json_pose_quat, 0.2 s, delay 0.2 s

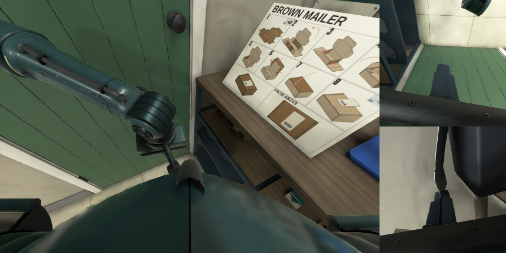R 685 -400 919, 88 45 -13, -12 -6 -99, 0. L 300 71 773, 22 5 -97, -24 97 0, 0. Base. Head 0 50. Camera 107 0 1123, 64 0 -77, 0 -100 0
{"right": {"position": [0.685, -0.400, 0.919], "rotation": [0.563, -0.640, 0.394, -0.344], "gripper": 0.000}, "left": {"position": [0.300, 0.071, 0.773], "rotation": [0.113, -0.118, 0.986, 0.013], "gripper": 0.000}, "base": [0.000, 0.000, 0.000], "head": [0.000, 0.871]}

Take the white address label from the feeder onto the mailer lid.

{"right": {"position": [0.682, -0.415, 0.948], "rotation": [0.594, -0.611, 0.375, -0.365]}}
